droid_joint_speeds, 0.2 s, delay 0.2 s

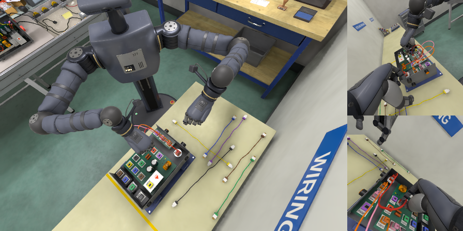R joints 88 36 -78 110 65 -70 43, 537 -37 181, 4 3 -100, 83 55 5, 0, tips 15 41 126, 16 55 126, 7 45 63, -10 43 56, -22 42 51. L joints 84 56 -62 105 105 -76 -4, 496 172 244, -11 -10 -99, -55 83 -3, 32, tips 15 -14 124, 15 -80 126, 6 -44 74, -10 -40 66, -22 -39 59. Torso joints 649. Base. Camera 762 62 862, -44 6 -90, 30 95 -8

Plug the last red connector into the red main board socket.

[-0.11, -0.02, -0.07, -0.01, -0.12, 0.04, 0.05, 1.00, 0.000, 0.000, 0.000, 0.000, 0.000, 0.000, 0.000, 0.000, 0.000, 0.000, 0.000, 0.000, 0.000, 0.000, 0.000, 0.01, 0.08, 0.00, 0.18, -0.11, -0.01, 0.00, 0.66, 0.000, 0.000, 0.000, 0.000, 0.000, 0.000, 0.000, 0.000, 0.000, 0.000, 0.000, 0.000, 0.000, 0.000, 0.000, 0.000, 0.000, 0.000, 0.00]
